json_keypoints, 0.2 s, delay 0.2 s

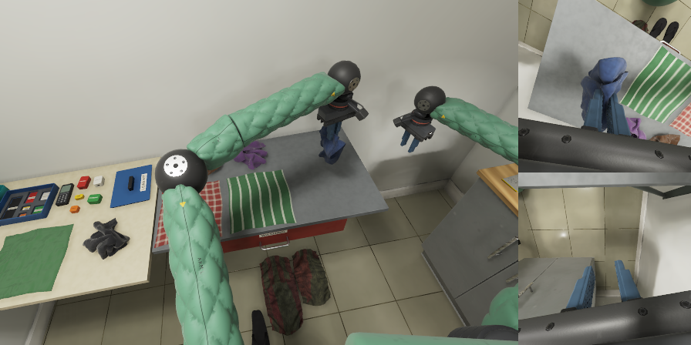R 719 -567 892, -1 0 -100, 100 9 -1, 31. L 732 -234 1042, 0 1 -100, -13 99 1, 8. Base. Camera 145 148 1645, 64 -13 -75, -28 -96 -7
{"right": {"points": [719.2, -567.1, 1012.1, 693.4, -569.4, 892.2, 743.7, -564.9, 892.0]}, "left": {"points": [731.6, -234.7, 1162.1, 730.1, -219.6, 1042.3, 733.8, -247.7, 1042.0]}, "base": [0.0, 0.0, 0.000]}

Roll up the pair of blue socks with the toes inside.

{"right": {"points": [719.0, -567.2, 1012.2, 693.2, -569.5, 892.4, 743.6, -564.9, 892.1]}, "left": {"points": [744.1, -222.0, 1164.1, 739.0, -209.0, 1044.2, 748.7, -232.7, 1043.9]}}
